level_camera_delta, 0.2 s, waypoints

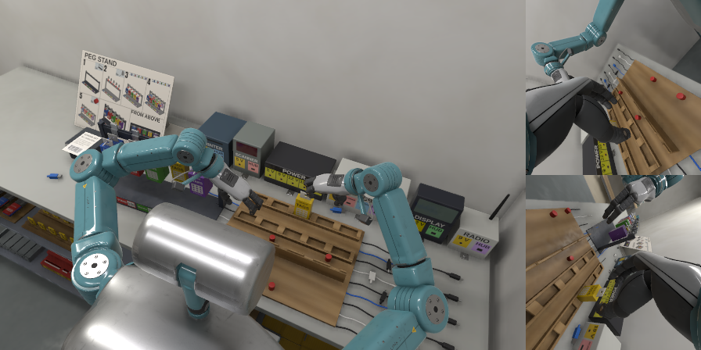R 201 740 677, 9 92 39, -92 -7 38, 56, tips 15 11 124, 21 82 126, 4 82 125. L -25 747 647, 16 96 23, -90 5 43, 56, tips 15 -11 124, 21 -82 125, 4 -82 126. Base. Camera 948, 3 70 72, 100 -5 0

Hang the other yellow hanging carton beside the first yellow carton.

R478521543501500500501i500499500m500499500 L500500500500500500501t500500500i500500500m500501500 B500500500
